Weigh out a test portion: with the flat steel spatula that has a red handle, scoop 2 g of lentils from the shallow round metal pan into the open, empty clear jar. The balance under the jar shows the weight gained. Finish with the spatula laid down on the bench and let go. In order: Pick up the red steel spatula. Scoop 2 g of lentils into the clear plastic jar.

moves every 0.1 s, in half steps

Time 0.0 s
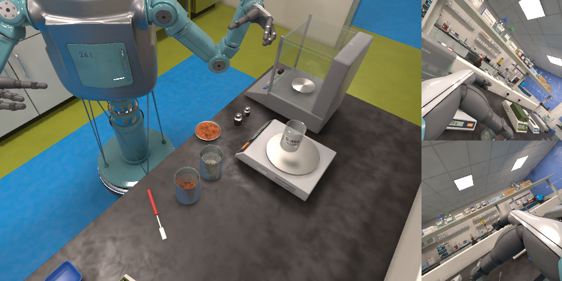C550 R393618382599510501505463407096t515488623i521606624m504606625e303669442 L530610446442512419419502558096t515512623i521394624m504394625e511673507

hold
Lm500502500
Li498500500m500519499
Li496500500m500544485
Li495500500m501555462
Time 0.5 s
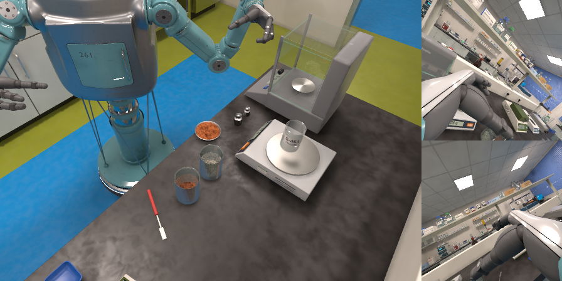C550 R393618382599510502505463407096t515488623i521606624m504606625e303669442 L530610446442512419419502558086t515512623i518395624m504428617e511673507

Lm502541456
Li498500500m502517469
hold
Lm500501494
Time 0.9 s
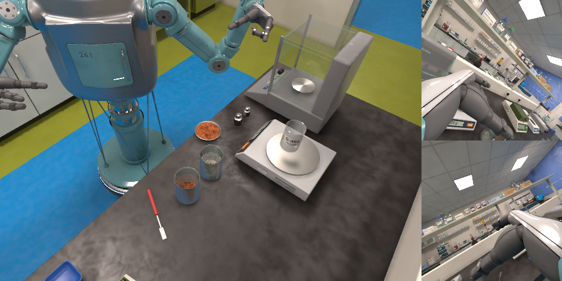C550 R393618382599510502505463407096t515488623i521606624m504606625e303669442 L530610446442512419419502558072t515512623i516395624m506456578e511673506

L500500500i500501500m500500496
L498502496501500498500t500494501i500506501m500500497
L495504489502502494500t500489501i500511501
L493508478503504490500t500488501i499514498
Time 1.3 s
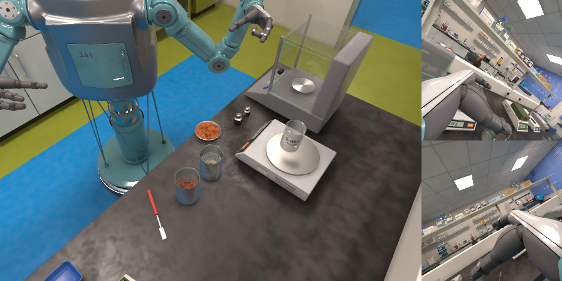C550 R393618383599510502505463407096t515488623i521606624m504606625e303669442 L529610445442514420419504559059t515504624i516404625m506456575e511673506

L491510464504506483500t500489499i499514492
L486514451506508477500t500489493i500513485
L480518439510510473500t500487485i501511486
L477522432510510468500t500489484i501510491
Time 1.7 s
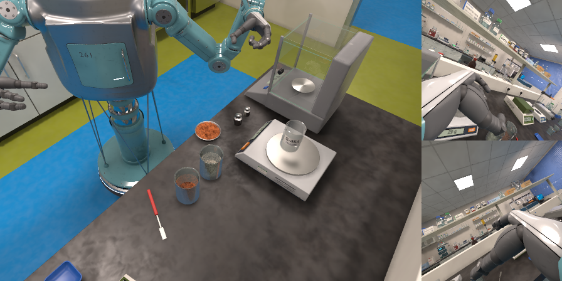C550 R393618382599510502505463407096t515488623i521606624m504606625e303669442 L525614434441529425425514565033t516488614i516422610m506456575e513672505

L477524429510510468500t501491489i501503497
L477524429509512467500t500496495i500502499
L475522431509514467500t500497498i500502499
L474522433509514467500t500498499i500501499
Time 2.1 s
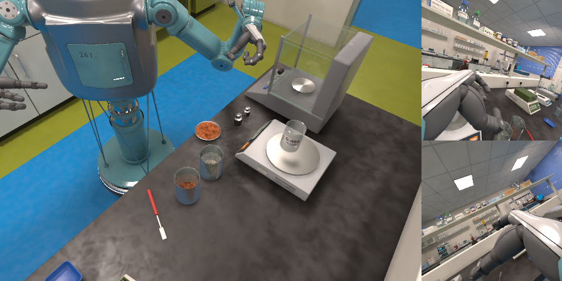C550 R393618382599510501505463407096t515488623i521606624m504606625e303669442 L520620420443548433436526573025t516481607i516426607m506456575e517668503

L475524435509514467500t501494499i501506498m500500498
L474524437508516469500t500498500i500501500m500500499
L471524440506516467500t500497499i500504499
L469524441506516467500t501491498i502509498m500500497
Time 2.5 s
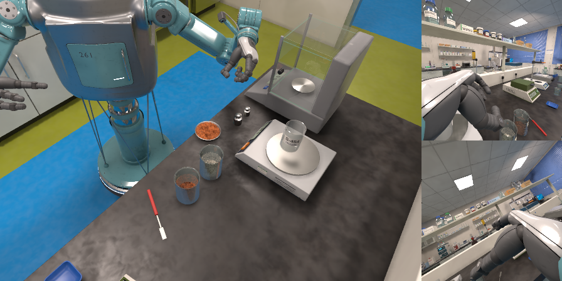C550 R393618382599510501505463407096t515488623i521606624m504606625e303669442 L515626407450565443453535581019t516477606i517430606m506456574e522662500

L470524442506516467500t500501500i500501500m500500501
L470524442505518469500t500503501i499496502
L470524442506520470500
L466522444505520469500
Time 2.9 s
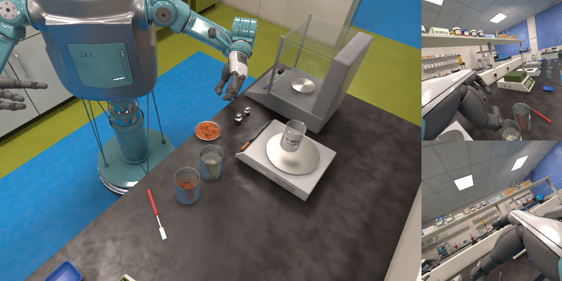C550 R393618382599510501505463407096t515488623i521606624m504606625e303669442 L509632395458578453473539588021t516478606i517429608m506456574e528653495

L465524448504520471500i500499500
L466524451504520471500
L466524451504520471500e512462459
L465524453503522472500e499482446
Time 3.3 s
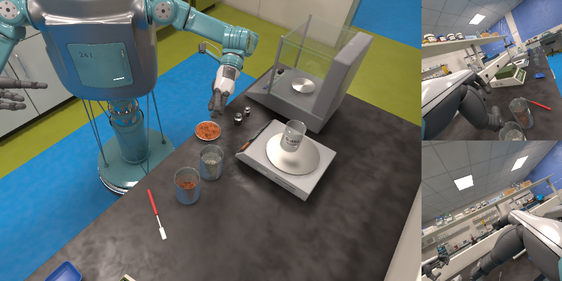C550 R393618383599510501505463407096t515488623i521606624m504606625e303669442 L502637385470587461496540592021t516478606i517428608m506456574e532642488

L464524454503524472500
L464524454501524471500
L461526455501524471500
L459526458501524474500
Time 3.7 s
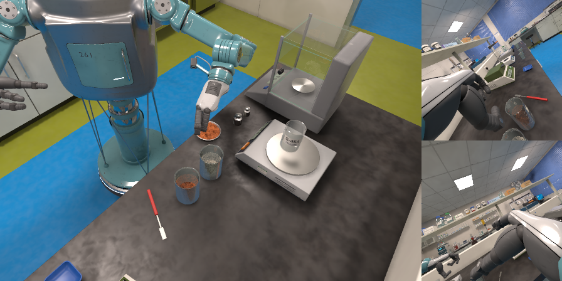C550 R393618382599510501505463407096t515488623i521606624m504606625e303669443 L494643376482593466520537591021t516478606i517428608m506456574e529643475

L461526462501524474500
L460526467501526474500
L457526467501526474500
L457526467500526476500
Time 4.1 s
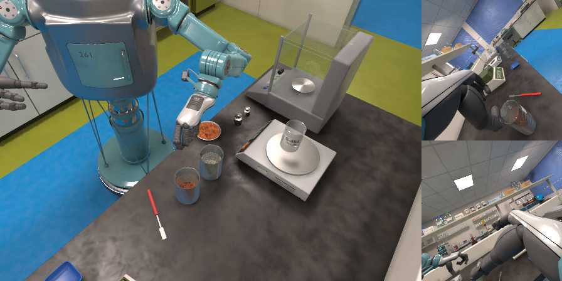C550 R393618382599510501505463407096t515488623i521606624m504606625e303669443 L486649368494595470543530585021t516478606i517428608m506456574e524645463

L459526468499528474500
L458528470499528477500
L456528471499528477500
L457526474499528477500
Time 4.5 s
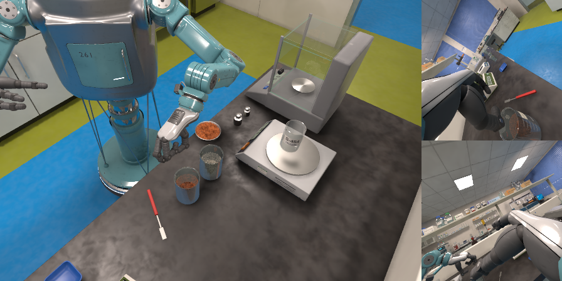C550 R393618382599510501505463407096t515488623i521606624m504606625e303669443 L478655362505595469564521574021t516478606i517428608m506456574e517645453

L457526477497528476500
L456528479498530479500
L455528480498530479500
L455530480498530479500
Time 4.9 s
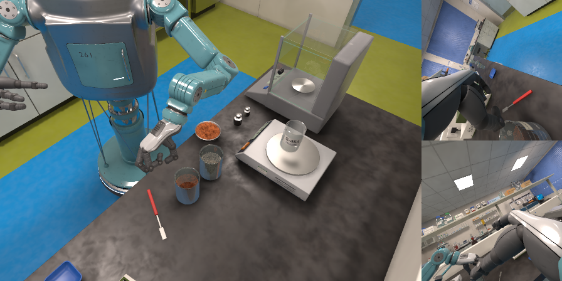C550 R393618382599510502505463407096t515488623i521606624m504606625e303669443 L469661357513593466581510558021t516478606i517428608m506456574e511645446

L458530483497530480500
L463536486497526483500
L471544489498522486500
L479554492499516492500
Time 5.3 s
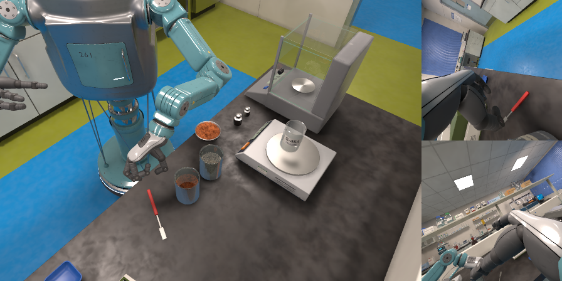C550 R393618382599510502505463407096t515488623i521606624m504606625e303669443 L462669354517591462591501542021t516478606i517428608m506456574e506646441

L486562495
L495566497
L498568499
L500564500
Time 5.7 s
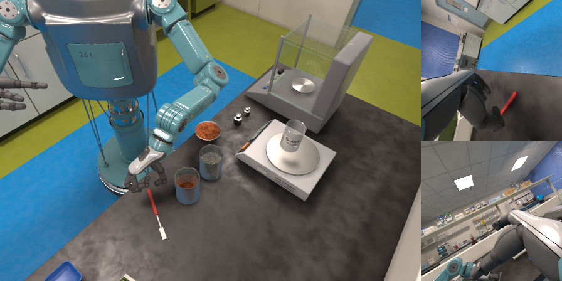C550 R393618382599510502505463407096t515488623i521606624m504606625e302669443 L460683354517591461591500540021t516478606i517428608m506456574e503652443

L500554500
L500540500
L500526500
L500512500
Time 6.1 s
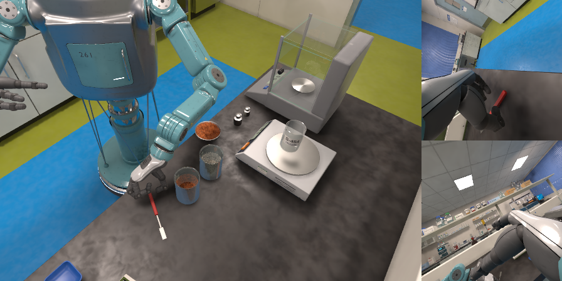C550 R393618382599510502505463407096t515488623i521606624m504606625e302669443 L460690354517591461591500540021t516478606i517428608m506456574e502655444

hold
L502502501
hold
L500500500
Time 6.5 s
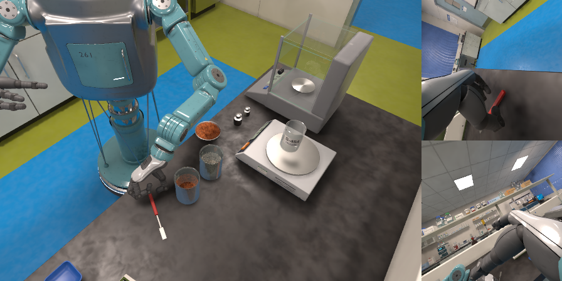C550 R393618382599510502505463407096t515488623i521606624m504606625e302669443 L461691354517591461591500540021t516478606i517428608m506456574e502656445

L500502497
L498506496
L497508493
L497510493
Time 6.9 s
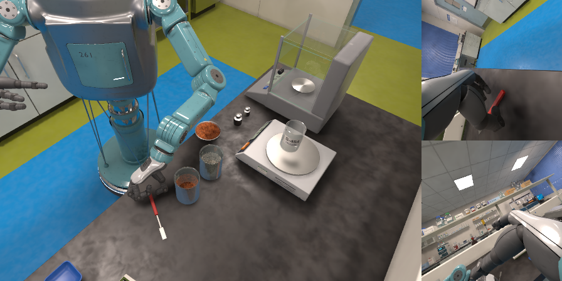C550 R393618382599510502505463407096t515488623i521606624m504606625e302669443 L460692353517591461591500541021t516478606i517428608m506456574e502656444

L497510493
L497510493501502498500
L497510493
L497508493
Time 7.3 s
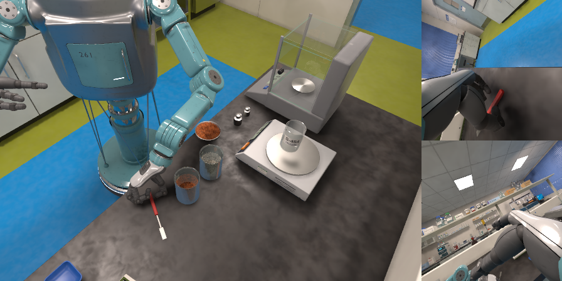C550 R393618382599510502505463407096t515488623i521606624m504606625e302669443 L460694351517591462592500540021t516478606i517428608m506456574e500656443

L499508494
L498508496
L498510499
L500512500
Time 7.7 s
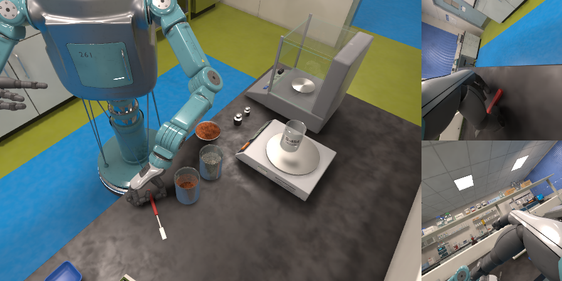C550 R393618383599510502505463407096t515488623i521606624m504606625e302669443 L459695351517591461592500540021t516478606i517429607m506456574e499656443

L500500500
Li500499501
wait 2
Li499499501
hold
Lt500499500i500501500
L504502501t501495500i501505500
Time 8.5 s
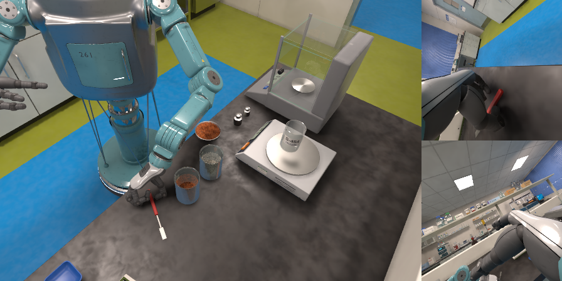C550 R393618383599510502505463407096t515488623i521606624m504606625e302669443 L459695351517591461592500540021t516478606i517428608m506456574e499656443

L508502503
L508500503i501505500
Lt500498500i500505500
Li500505500
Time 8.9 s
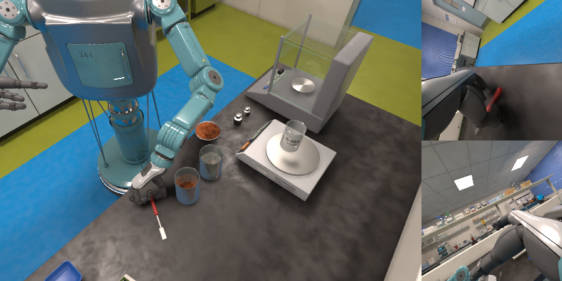C550 R393618383599510502505463407096t515488623i521606624m504606625e302669443 L460695351517591462592500540013t517473606i518434607m506456574e500656443

Lt500498500i500505500
Lt500497500i500505500
Lt501496500i501505500
Lt500496500i500505500
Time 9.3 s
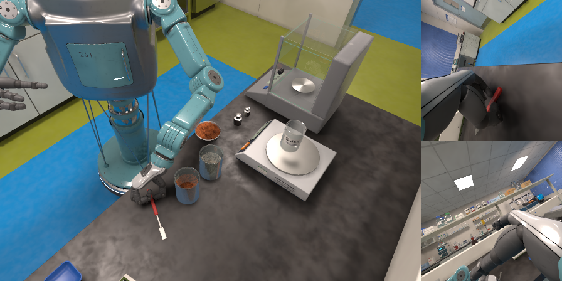C550 R393618383599510502505463407096t515488623i521606624m504606625e302669443 L461695351517591462592500540007t517470606i518440608m506456574e500656443

Lt500496500i500505500
Lt500496500i500505500
L500502500i500505500
Lt500500499i500501499
Lt501498498i501502498m500500498
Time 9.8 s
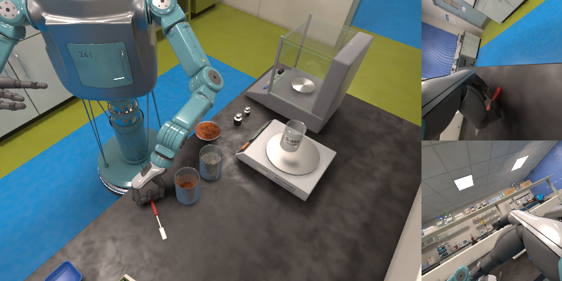C550 R393618383599510502505463407096t515488623i521606624m504606625e302669443 L460695351517591461592500540002t517467607i519445608m506456574e500656443

Lt501495497i501504497m500500497
Lm500500497
Lt500494497i501506497m500500497
Lt500496498i501505498m500500497
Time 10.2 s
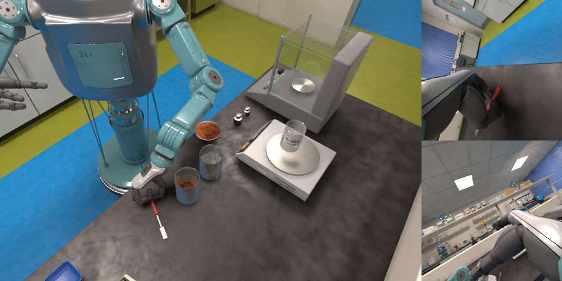C550 R393618383599510502505463407096t515488623i521606624m504606625e302669443 L461695351517591461592500540000t518466606i519445607m506456571e500656443

Li501506498m500500497
L500500500499500502500t500495497i501506497m500500497
L500496500498500503500i501507497m500500497
L502490501497500505500t500495498i501506497m500500497
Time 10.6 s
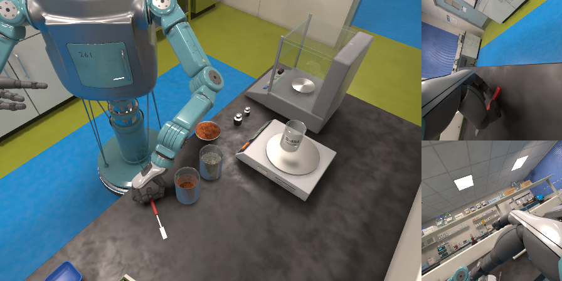C550 R393618382599510502505463407096t515488623i521606624m504606625e302669443 L460695351516591461592501540000t518466606i519445608m506456567e500656443

L502480501497500505500t500498499i500504498m500500497
L500478500497500505500i500503498m500499498
L498480499
Lm500500501
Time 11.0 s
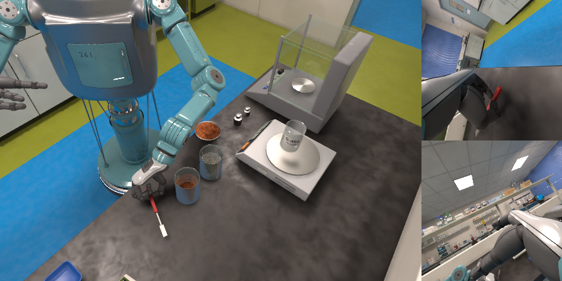C550 R393618383599510502505463407096t515488623i521606624m504606625e302669443 L460691351513590459592505540001t518466606i519445608m506455564e501656444

L500494500
hold
hold
hold
R500494500 L500494500
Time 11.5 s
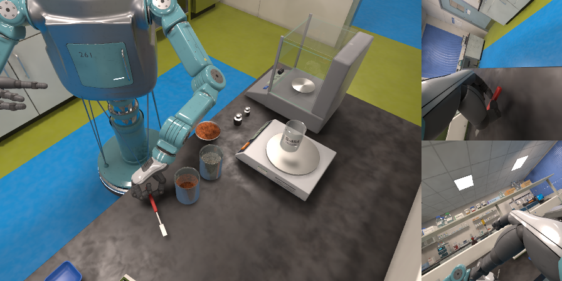C550 R393618382599510502505463407096t515488623i521606624m504606625e302669443 L460690351513590459592505540001t518466606i519445608m506456565e501656444

R499484502e494478501 L500484500e494486501
R500470503e491460506 L500470500e489472502
R499460504e490446507 L499458502e487460505
R499452502e493444503 L499452502e488456504
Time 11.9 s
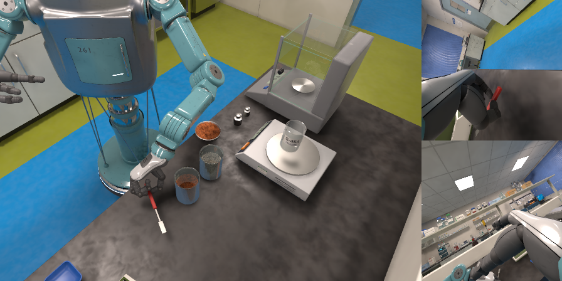C550 R393612383599510502505462408096t515488623i521606624m504606625e301662443 L460684351513590459592505540001t518466606i519445608m506456565e500651445

R500446500e496444499 L501448498e489454502
R500452500500500500500e497448500 L501452498e490454503
R500458500e497450505 L500456500e490456503
R500460500e498452506 L500458500e489456505
